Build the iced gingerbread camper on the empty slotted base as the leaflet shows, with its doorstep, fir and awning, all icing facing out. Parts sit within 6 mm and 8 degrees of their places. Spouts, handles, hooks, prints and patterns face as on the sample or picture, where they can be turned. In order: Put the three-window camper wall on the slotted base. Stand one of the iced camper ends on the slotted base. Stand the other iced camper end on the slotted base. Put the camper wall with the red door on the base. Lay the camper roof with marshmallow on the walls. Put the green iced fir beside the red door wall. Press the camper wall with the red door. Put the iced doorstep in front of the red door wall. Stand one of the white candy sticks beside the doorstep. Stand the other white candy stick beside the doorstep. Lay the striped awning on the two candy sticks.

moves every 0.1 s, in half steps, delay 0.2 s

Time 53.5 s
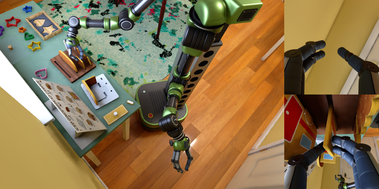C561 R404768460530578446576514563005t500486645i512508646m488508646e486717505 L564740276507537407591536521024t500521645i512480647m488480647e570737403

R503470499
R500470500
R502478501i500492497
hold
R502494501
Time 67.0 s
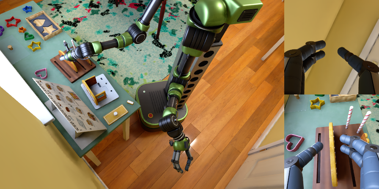C561 R386754456444562555570501571032t500475645i512524647m488524647e504725483 L564740276507537407591536521024t500521645i512480647m488480647e570737403

R489538514t500504500i500495500m500495500
R491528511i500495500m500495500
R495516509t500504500i500495500m500495500
Rt500504500i500495500m500495500
Ri500495500m500495500
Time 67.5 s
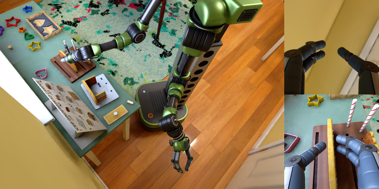C561 R384762459444561556570500571018t500481645i512516647m488517647e503725483 L564740276507537407591536521024t500521645i512480647m488480647e570737403

Rt500504501i500495500m500495500
Rt500504501i500495500m500495500
Rt500499500i500495500m500495500
Rt500503498i500497498m500497498
Rt500509496i500494497m500494497
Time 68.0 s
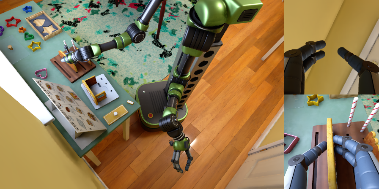C561 R384763459444561555570500571008t500485646i512511647m488511647e503724483 L564740276507537407591536521024t500521645i512480647m488480647e570737403

R501494503t500515493i500492495m500492495
R502488501i500491496m500491496
R502478501t500513494i500490496m500490496
R503472502t500512495
R503468502
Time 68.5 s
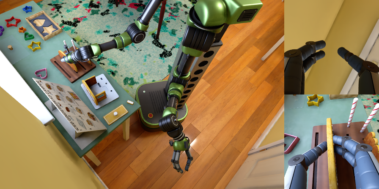C561 R383763459444561555570500571005t500487644i512509646m488510646e503724483 L564740276507537407591536521024t500521645i512480647m488480647e570737403

R502466501
R502474501
hold
hold
hold
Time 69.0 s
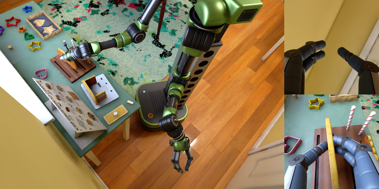C561 R384757459444561555570500571005t500487644i512509646m488510646e503725483 L564740276507537407591536521024t500521645i512480647m488480647e570737403

hold
R511474497500502500500
R524450487
R548434470501506498500
R573432455501510498500
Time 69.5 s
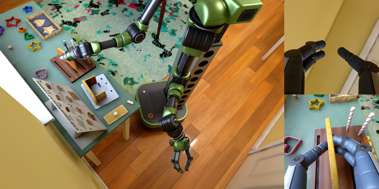C561 R384756459444561556570500571005t500487644i512509646m488510646e503725483 L564740276507537407591536521024t500521645i512480647m488480647e570737403

R594436444501512498500
R604438438500514500500
R609440437500514500500
R611440438501514498500
R613440439501514498500
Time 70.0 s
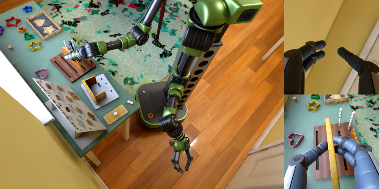C561 R399743449448561559575499566005t500487644i512509646m488510646e508726480 L564740276507537407591536521024t500521645i512480647m488480647e570737403

R615444440501514498500
R617454439501514498500
R622470440502512497500
R624494441503510495500
R623516442503508495500
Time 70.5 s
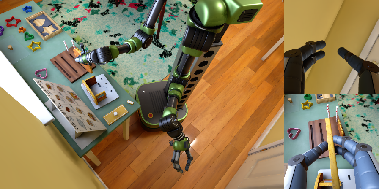C561 R422732436454562564580498560005t500487644i512509646m488510646e514726474 L564740276507537407591536521024t500521645i512480647m488480647e570737403

R615540440503506495500
R604558438505506496500
R580574429504506498500
R555584423501508498500
R526588425497508501500
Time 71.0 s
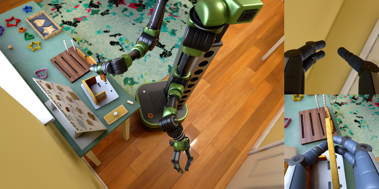C561 R445738424459561567583495556005t500487644i512509646m488510646e522727469 L564740276507537407591536521024t500521645i512480647m488480647e570737403

R506584436496508502500t500511496i500489495m500489495
R498576457
R496562475
R499540490
hold
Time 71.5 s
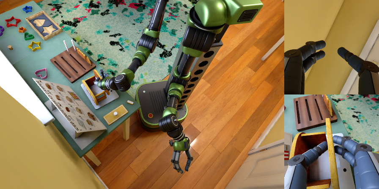C561 R449755411462561569586495551005t500487645i512509646m488509646e522722460 L564740276507537407591536521024t500521645i512480647m488480647e570737403

hold
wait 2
R502500501
R500502500
R500504500
R499504502499498502500
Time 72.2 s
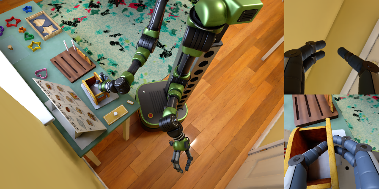C561 R448759410462561569586496551005t500487645i512509646m488509646e522721459 L564740276507537407591536521024t500521645i512480647m488480647e570737403

hold
hold
hold
hold
R502500501
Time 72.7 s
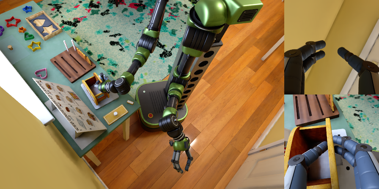C561 R448760410461561569585496552005t500487645i512509646m488509646e522721459 L564740276507537407591536521024t500521645i512480647m488480647e570737403

hold
R502502501
R502502501
R502506501
R502508501
R502510501
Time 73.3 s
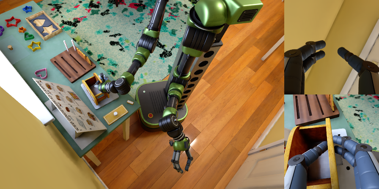C561 R448760410461561568585496552005t500487645i512509646m488509646e522721459 L564740276507537407591536521024t500521645i512480647m488480647e570737403

R502510501
R501510503
R501510503
R501510503
R502510501
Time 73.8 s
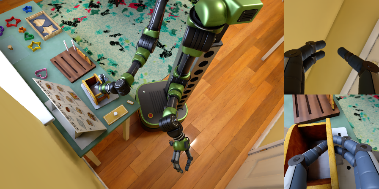C561 R448762409461561569585496552005t500487645i512509646m488509646e522721459 L564740276507537407591536521024t500521645i512480647m488480647e570737403

R502508501498500499500
hold
hold
R502500504
hold
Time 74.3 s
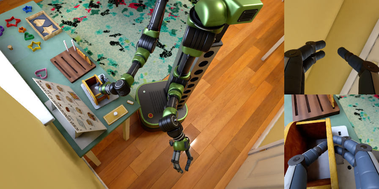C561 R448764409461562568585496552005t500487645i512509646m488509646e521721458 L564740276507537407591536521024t500521645i512480647m488480647e570737403

hold
Rt500509497i500492497m500492497
Rt500503499i500497499m500497499
Rt500499500i500501500m500501500
Rt500498500i500502500m500502500
Rt500497500i500503500m500503500
R501500503t500496500i500504500m500504500
Rt500487500i500514500m500514500
Rt500484500i500518500m500518500
Rt500488500
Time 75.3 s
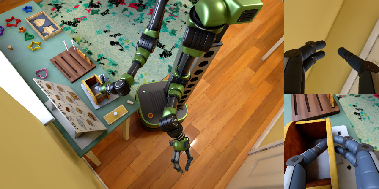C561 R448765409461562568585496552012t500483645i512512647m488513647e521721459 L564740276507537407591536521024t500521645i512480647m488480647e570737403

hold
hold
hold
hold
hold
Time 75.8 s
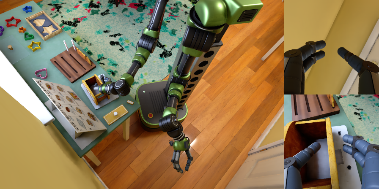C561 R448765409461562568585496552044t500469645i512530647m488530647e521721459 L564740276507537407591536521024t500521645i512480647m488480647e570737403

R502496501
R504486498
R508472491
R514452480
R520436470497502498500
R536438451482508494500
R552452431465516489500
R561478413449522484500
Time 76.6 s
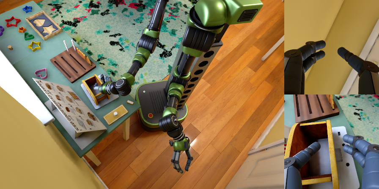C561 R450759407461562568585496552044t500469645i512530647m488530647e522720457 L564740276507537407591536521024t500521645i512480647m488480647e570737403

R562504404440526480500
R558524402433530479500
R555540400432530478500
R555550400432530478500
R553556399433530479500
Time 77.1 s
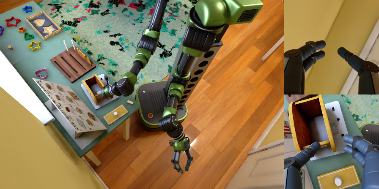C561 R461756390477584549592502540045t500469645i512530647m488530647e521715450 L564740276507537407591536521024t500521645i512480647m488480647e570737403

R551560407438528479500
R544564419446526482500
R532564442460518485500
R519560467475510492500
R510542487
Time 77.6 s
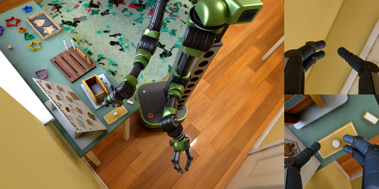C561 R471767369496599511598502520045t500469645i512530647m488530647e521713448 L564740276507537407591536521024t500521645i512480647m488480647e570737403

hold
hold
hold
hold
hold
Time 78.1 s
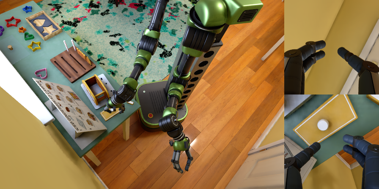C561 R473776364500600500599500515045t500469645i512530647m488530647e522713448 L564740276507537407591536521024t500521645i512480647m488480647e570737403

R490500517500502500500
R477500531
R468500542
R468498542
R479498532
R489498519
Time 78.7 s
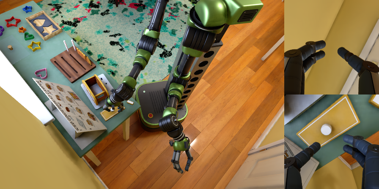C561 R471776368500600500599500514045t500469645i512530647m488530647e521715450 L564740276507537407591536521024t500521645i512480647m488480647e570737403

hold
hold
hold
hold
R501514503t500504500i500495500m500495500
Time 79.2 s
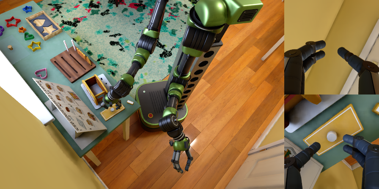C561 R468776371500600500599500514045t500469645i512530647m488530647e520717453 L564740276507537407591536521024t500521645i512480647m488480647e570737403

R501528503
R501540503i500495500m500495500
R501540503t500504500i500495500m500495500
R501534503t500504500i500495500m500495500
R501526503i500495500m500495500
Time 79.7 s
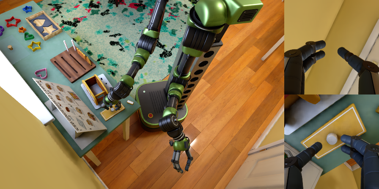C561 R468780372500600500599500514036t500473645i512526647m488526647e520717453 L564740276507537407591536521024t500521645i512480647m488480647e570737403

R501516503t500504501i500495500m500495500
Rt500504501i500495500m500495500
Rt500504500i500495500m500495500
Rt500505500i500495500m500495500
Rt500506500i500495500m500495500
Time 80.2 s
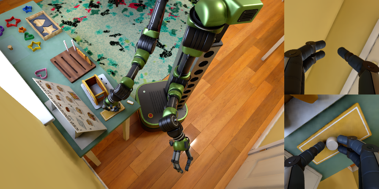C561 R468785372500600500599500514024t500478646i512519647m488519647e520716453 L564740276507537407591536521024t500521645i512480647m488480647e570737403

Rt500501500i500499500m500498500
Rt500503499i500498499m500498499
hold
R502494501
R502488501
R502478501
R502468501
R501458503
